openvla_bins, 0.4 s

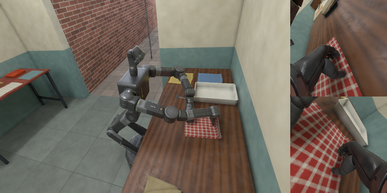R 549 199 1271, 30 80 53, 26 -60 76, 60, tips 15 9 124, 21 84 125, 4 84 126, -13 85 122, -28 86 109. L 365 187 1329, 19 81 55, 26 -58 77, 60, tips 15 -9 124, 21 -84 125, 4 -84 125, -13 -84 122, -28 -87 110. Base. Camera 986, -13 -80 -58

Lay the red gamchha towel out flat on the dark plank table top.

127 123 124 128 126 127 159 128 128 129 128 129 129 128 128 128 128 128 128 128 128 128 127 124 124 127 129 127 159 128 128 128 129 128 128 128 128 128 128 128 128 128 128 128 128 128 128
